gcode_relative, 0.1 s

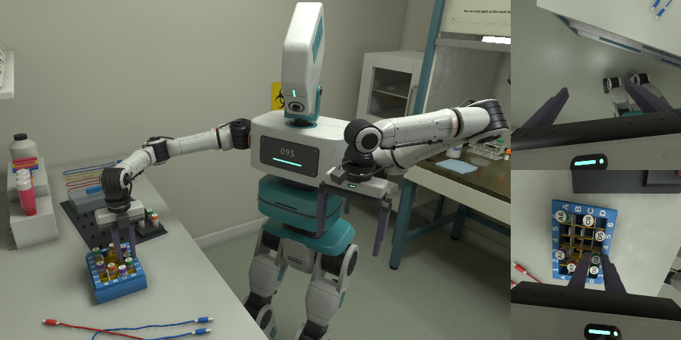R 524 -334 81, 0 0 -100, -91 42 0, 28. L 342 277 280, 0 0 -100, 0 -100 0, 128. Base. Camera 1074 496 781, -76 -50 -41, -56 83 2

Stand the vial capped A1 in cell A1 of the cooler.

T1 G91 G1 X-4.2 Y-2.7 Z7.9
